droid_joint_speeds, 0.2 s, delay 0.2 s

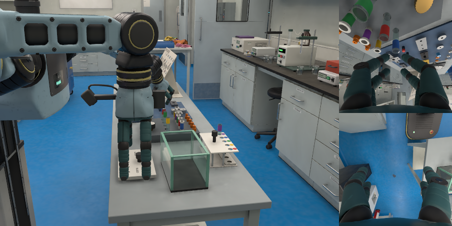R joints 22 109 -14 123 -71 88 117, 349 -383 279, 0 0 -100, 0 100 0, 112, tips 19 -66 131, 19 66 131, -19 66 131, -19 -66 131. L joints 85 84 -104 114 45 -80 15, 443 498 133, 25 53 -81, -91 42 0, 23, tips 19 20 131, 19 -20 131, -19 -20 131, -19 20 131. Torso joints 728. Base. Camera 375 -918 540, 6 95 -32, 100 -7 0

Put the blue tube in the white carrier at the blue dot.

[0.01, 0.00, -0.01, 0.00, 0.00, 0.00, 0.00, 0.00, 0.000, 0.000, 0.000, 0.000, 0.000, 0.000, 0.000, 0.000, 0.000, 0.000, 0.000, 0.000, -0.08, -0.05, -0.04, -0.06, -0.06, 0.08, 0.08, 0.79, 0.000, 0.000, 0.000, 0.000, 0.000, 0.000, 0.000, 0.000, 0.000, 0.000, 0.000, 0.000, 0.000, 0.000, 0.000, 0.00]
